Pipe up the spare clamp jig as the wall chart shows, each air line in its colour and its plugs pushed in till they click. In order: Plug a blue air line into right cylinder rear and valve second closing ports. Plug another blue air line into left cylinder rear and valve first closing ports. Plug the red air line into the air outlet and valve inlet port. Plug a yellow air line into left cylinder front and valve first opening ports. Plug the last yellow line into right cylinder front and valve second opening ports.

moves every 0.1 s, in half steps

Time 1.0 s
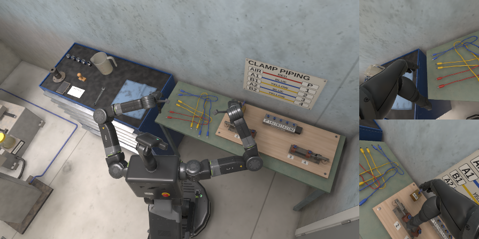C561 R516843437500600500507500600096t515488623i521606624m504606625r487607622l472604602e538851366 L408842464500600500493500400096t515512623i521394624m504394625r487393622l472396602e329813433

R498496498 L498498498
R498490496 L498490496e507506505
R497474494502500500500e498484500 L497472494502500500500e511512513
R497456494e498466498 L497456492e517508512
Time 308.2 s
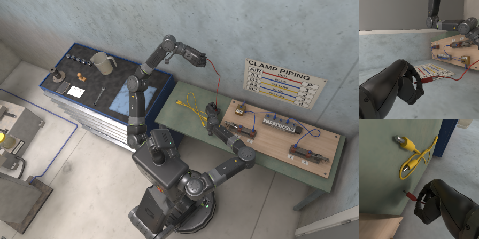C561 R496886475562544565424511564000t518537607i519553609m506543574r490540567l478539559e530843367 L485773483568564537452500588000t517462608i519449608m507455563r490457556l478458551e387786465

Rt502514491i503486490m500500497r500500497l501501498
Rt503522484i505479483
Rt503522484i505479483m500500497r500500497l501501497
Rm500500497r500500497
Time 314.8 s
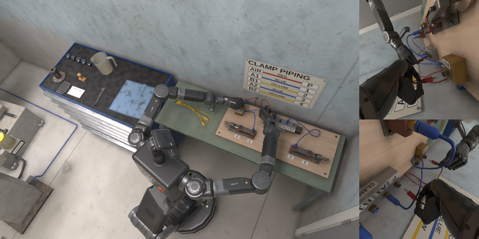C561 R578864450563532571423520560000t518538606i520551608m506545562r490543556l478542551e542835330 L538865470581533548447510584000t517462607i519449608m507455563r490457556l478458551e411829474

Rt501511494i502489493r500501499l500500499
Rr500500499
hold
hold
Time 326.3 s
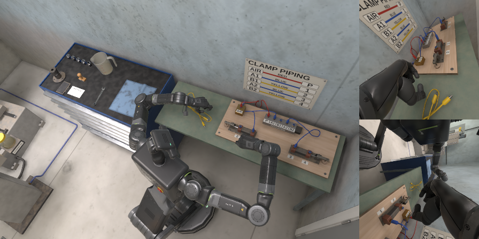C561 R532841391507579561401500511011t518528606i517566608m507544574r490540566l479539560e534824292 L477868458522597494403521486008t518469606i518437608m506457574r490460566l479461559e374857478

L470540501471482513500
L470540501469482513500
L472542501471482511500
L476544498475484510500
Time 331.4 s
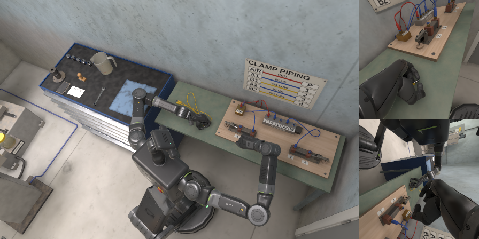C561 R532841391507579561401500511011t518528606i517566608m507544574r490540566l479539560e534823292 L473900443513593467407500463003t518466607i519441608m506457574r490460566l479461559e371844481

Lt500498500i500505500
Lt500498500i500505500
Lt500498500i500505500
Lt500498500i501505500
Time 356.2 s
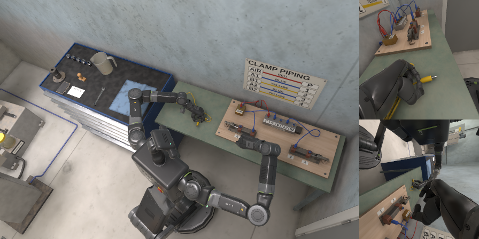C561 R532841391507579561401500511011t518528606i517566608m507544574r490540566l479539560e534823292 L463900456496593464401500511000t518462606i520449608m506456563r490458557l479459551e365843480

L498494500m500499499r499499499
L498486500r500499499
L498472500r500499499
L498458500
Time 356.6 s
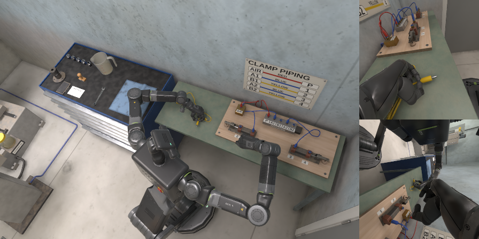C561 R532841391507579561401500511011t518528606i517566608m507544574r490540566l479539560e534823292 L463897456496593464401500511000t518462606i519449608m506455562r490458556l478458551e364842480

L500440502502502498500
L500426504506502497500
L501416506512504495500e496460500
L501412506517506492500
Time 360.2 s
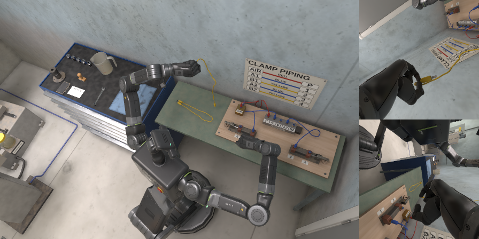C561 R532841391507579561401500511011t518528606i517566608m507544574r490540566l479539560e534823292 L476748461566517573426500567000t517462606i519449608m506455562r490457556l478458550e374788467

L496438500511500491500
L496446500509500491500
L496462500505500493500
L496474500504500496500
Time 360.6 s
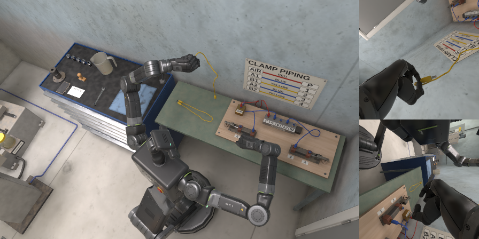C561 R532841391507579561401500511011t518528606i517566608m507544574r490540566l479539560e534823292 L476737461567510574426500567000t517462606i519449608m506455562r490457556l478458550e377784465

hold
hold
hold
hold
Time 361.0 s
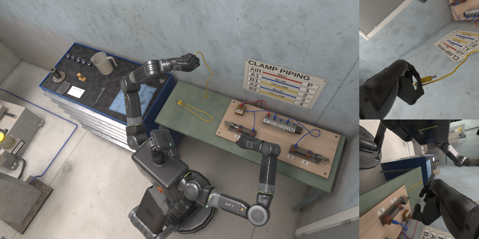C561 R532841391507579561401500511011t518528606i517566608m507544574r490540566l479539560e534823292 L476737461567509574426500567000t517462606i519449608m506455562r490457556l478458550e377784464

hold
L496498502
hold
hold
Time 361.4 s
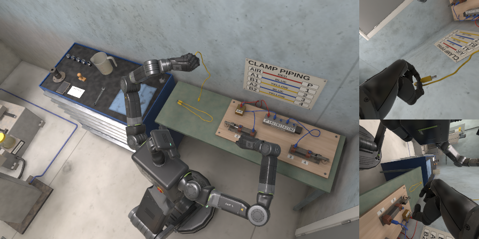C561 R532841391507579561401500511011t518528606i517566608m507544574r490540566l479539560e534823292 L476737461567509574426500567000t517462606i519449608m506455562r490457556l478458550e377784464

hold
hold
hold
hold
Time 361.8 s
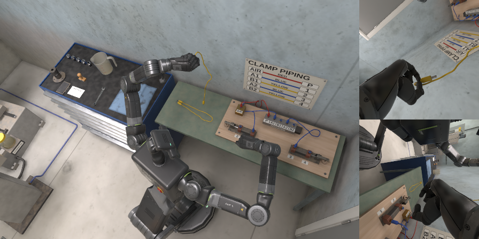C561 R532841391507579561401500511011t518528606i517566608m507544574r490540566l479539560e534823292 L476737461567509574426500567000t517462606i519449608m506455562r490457556l478458550e377784464

hold
hold
hold
hold
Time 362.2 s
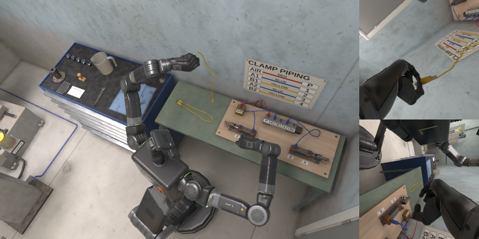C561 R532841391507579561401500511011t518528606i517566608m507544574r490540566l479539560e534823292 L476737461567509574426500567000t517462606i519449608m506455562r490457556l478458550e377784464

hold
hold
hold
hold
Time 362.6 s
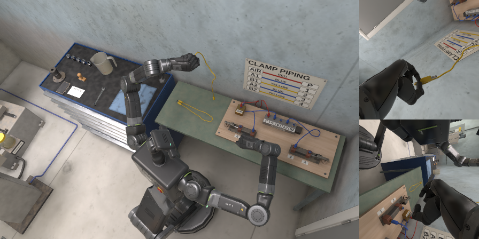C561 R532841391507579561401500511011t518528606i517566608m507544574r490540566l479539560e534823292 L476737461567509574426500567000t517462606i519449608m506455562r490457556l478458550e377784464

hold
hold
hold
hold
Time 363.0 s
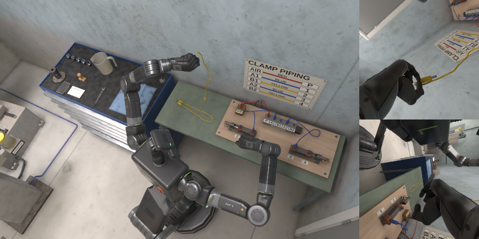C561 R532841391507579561401500511011t518528606i517566608m507544574r490540566l479539560e534823292 L476737461567509574426500567000t517462606i519449608m506455562r490457556l478458550e377784464

hold
hold
hold
hold
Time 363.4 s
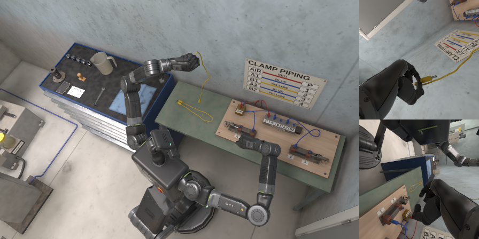C561 R532841391507579561401500511011t518528606i517566608m507544574r490540566l479539560e534823292 L476737461567509574426500567000t517462606i519449608m506455562r490457556l478458550e377784464

hold
hold
hold
hold
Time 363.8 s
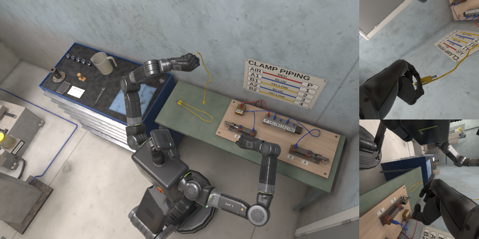C561 R532841391507579561401500511011t518528606i517566608m507544574r490540566l479539560e534823292 L476737461567509574426500567000t518462606i519449608m506455562r490457556l478458550e377784464

hold
hold
hold
hold
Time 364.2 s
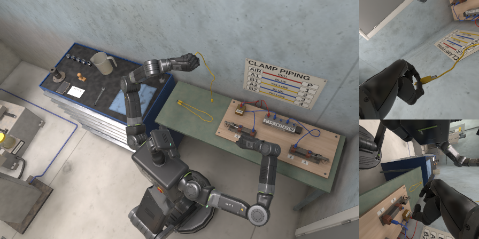C561 R532841391507579561401500511011t518528606i517566608m507544574r490540566l479539560e534823292 L476737461567509574426500567000t518462606i519449608m506455562r490457556l478458550e377784464

hold
hold
hold
hold
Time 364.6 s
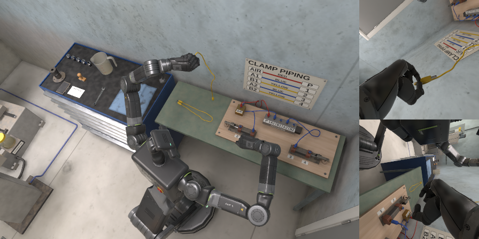C561 R532841391507579561401500511011t518528606i517566608m507544574r490540566l479539560e534823292 L476737461567509574426500567000t518462606i519449608m506455562r490457556l478458550e377784464

hold
hold
hold
hold
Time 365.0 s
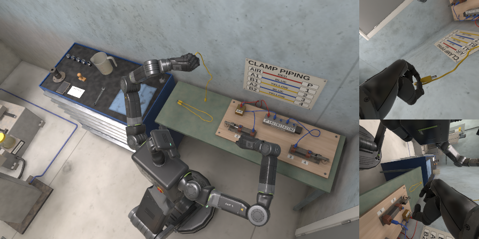C561 R532841391507579561401500511011t518528606i517566608m507544574r490540566l479539560e534823292 L476737461567509574426500567000t518462606i519449608m506455562r490457556l478458550e377784464

hold
hold
hold
hold
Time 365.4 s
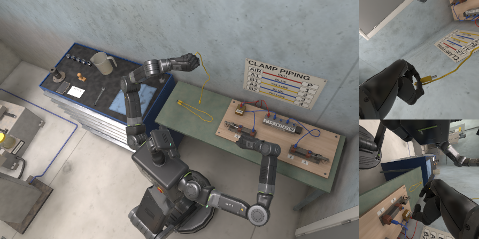C561 R532841391507579561401500511011t518528606i517566608m507544574r490540566l479539560e534823292 L476737461567509574426500567000t518462606i519449608m506455562r490457556l478458550e377784464

hold
hold
hold
hold
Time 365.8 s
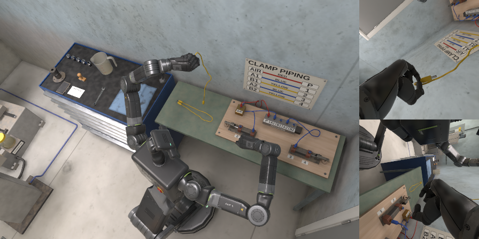C561 R532841391507579561401500511011t518528606i517566608m507544574r490540566l479539560e534823292 L476737461567509574426500567000t518462606i519449608m506455562r490457556l478458550e377784464

hold
hold
hold
hold
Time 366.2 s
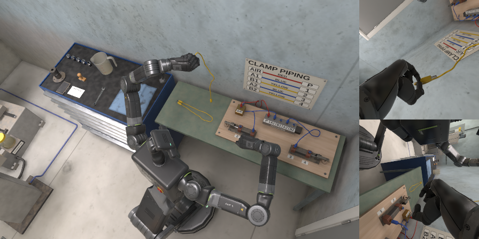C561 R532841391507579561401500511011t518528606i517566608m507544574r490540566l479539560e534823292 L476737461567509574426500567000t518462606i519449608m506455562r490457556l478458550e377784464

hold
hold
hold
hold
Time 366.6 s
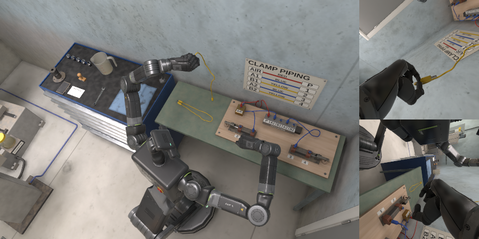C561 R532841391507579561401500511011t518528606i517566608m507544574r490540566l479539560e534823292 L476737461567509574426500567000t518462606i519449608m506455562r490457556l478458550e377784464

hold
hold
hold
hold
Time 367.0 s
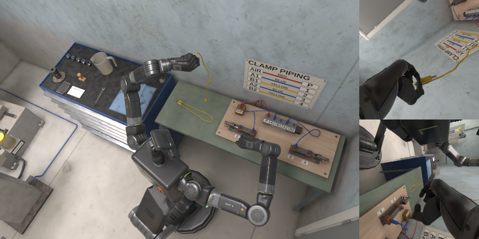C561 R532841391507579561401500511011t518528606i517566608m507544574r490540566l479539560e534823292 L476737461567509574426500567000t518462606i519449608m506455562r490457556l478458550e377784464

hold
hold
hold
hold
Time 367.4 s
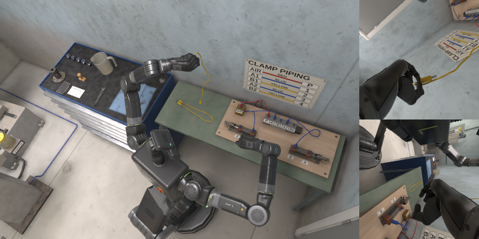C561 R532841391507579561401500511011t518528606i517566608m507544574r490540566l479539560e534823292 L476737461567509574426500567000t518462606i519449608m506455562r490457556l478458550e377784464

hold
hold
hold
hold
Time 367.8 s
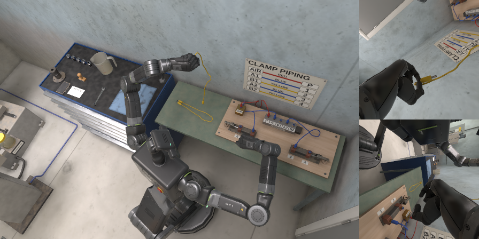C561 R532841391507579561401500511011t518528606i517566608m507544574r490540566l479539560e534823292 L476737461567509574426500567000t518462606i519449608m506455562r490457556l478458550e377784464

hold
hold
hold
hold
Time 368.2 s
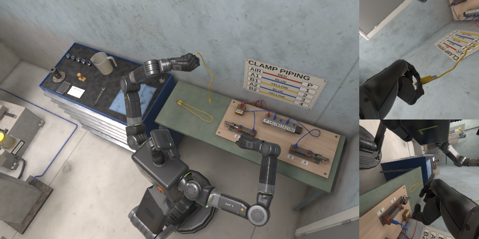C561 R532841391507579561401500511011t518528606i517566608m507544574r490540566l479539560e534823292 L476737461567509574426500567000t518462606i519449608m506455562r490457556l478458550e377784464

hold
hold
hold
hold
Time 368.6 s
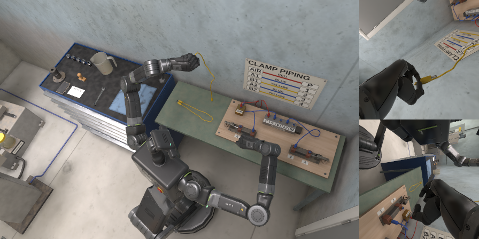C561 R532841391507579561401500511011t518528606i517566608m507544574r490540566l479539560e534823292 L476737461567509574426500567000t518462606i519449608m506455562r490457556l478458550e377784464

hold
hold
hold
hold
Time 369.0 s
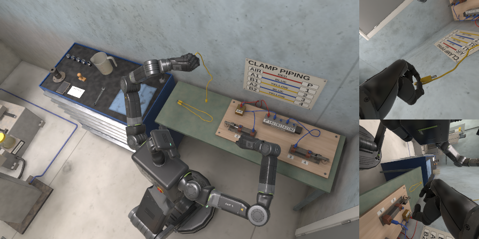C561 R532841391507579561401500511011t518528606i517566608m507544574r490540566l479539560e534823292 L476737461567509574426500567000t518462606i519449608m506455562r490457556l478458550e377784464

hold
hold
hold
hold
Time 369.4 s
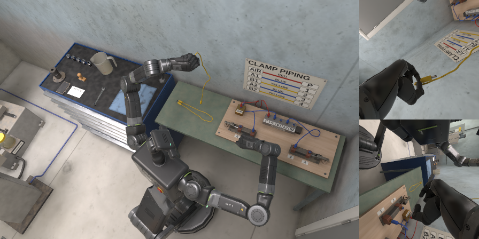C561 R532841391507579561401500511011t518528606i517566608m507544574r490540566l479539560e534823292 L476737461567509574426500567000t518462606i519449608m506455562r490457556l478458550e377784464

hold
hold
hold
hold
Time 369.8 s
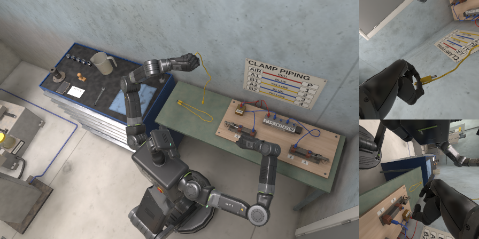C561 R532841391507579561401500511011t518528606i517566608m507544574r490540566l479539560e534823292 L476737461567509574426500567000t518462606i519449608m506455562r490457556l478458550e377784464

hold
hold
hold
hold
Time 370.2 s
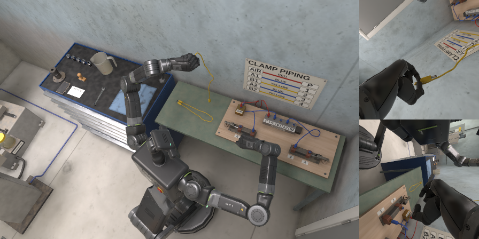C561 R532841391507579561401500511011t518528606i517566608m507544574r490540566l479539560e534823292 L476737461567509574426500567000t518462606i519449608m506455562r490457556l478458550e377784464

hold
hold
hold
hold
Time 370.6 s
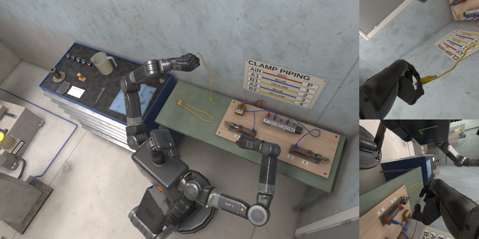C561 R532841391507579561401500511011t518528606i517566608m507544574r490540566l479539560e534823292 L476737461567509574426500567000t518462606i519449608m506455562r490457556l478458550e377784464

hold
hold
hold
hold
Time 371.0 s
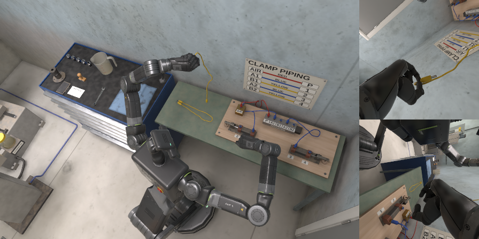C561 R532841391507579561401500511011t518528606i517566608m507544574r490540566l479539560e534823292 L476737461567509574426500567000t518462606i519449608m506455562r490457556l478458550e377784464

hold
hold
hold
hold
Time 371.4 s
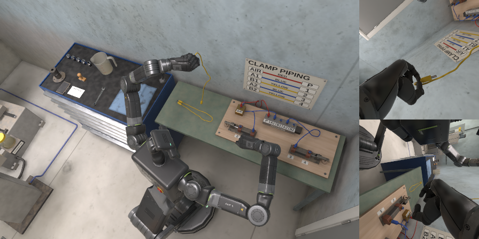C561 R532841391507579561401500511011t518528606i517566608m507544574r490540566l479539560e534823292 L476737461567509574426500567000t518462606i519449608m506455562r490457556l478458550e377784464

hold
hold
hold
hold
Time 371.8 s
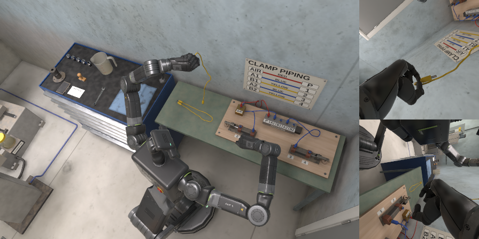C561 R532841391507579561401500511011t518528606i517566608m507544574r490540566l479539560e534823292 L476737461567509574426500567000t518462606i519449608m506455562r490457556l478458550e377784464

hold
hold
hold
hold
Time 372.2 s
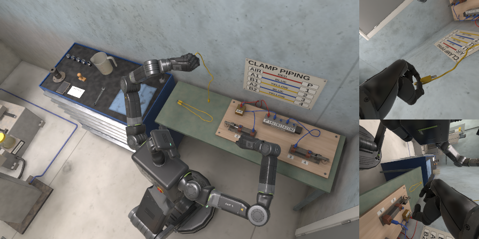C561 R532841391507579561401500511011t518528606i517566608m507544574r490540566l479539560e534823292 L476737461567509574426500567000t518462606i519449608m506455562r490457556l478458550e377784464

hold
hold
hold
hold
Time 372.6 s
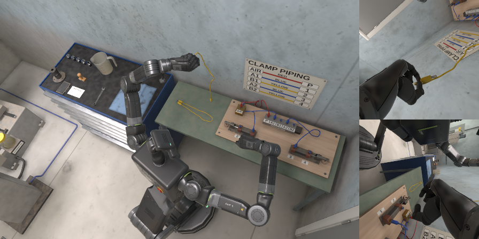C561 R532841391507579561401500511011t518528606i517566608m507544574r490540566l479539560e534823292 L476737461567509574426500567000t518462606i519449608m506455562r490457556l478458550e377784464

hold
hold
hold
hold
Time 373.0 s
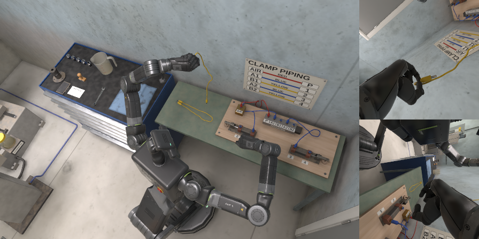C561 R532841391507579561401500511011t518528606i517566608m507544574r490540566l479539560e534823292 L476737461567509574426500567000t518462606i519449608m506455562r490457556l478458550e377784464

hold
hold
hold
hold
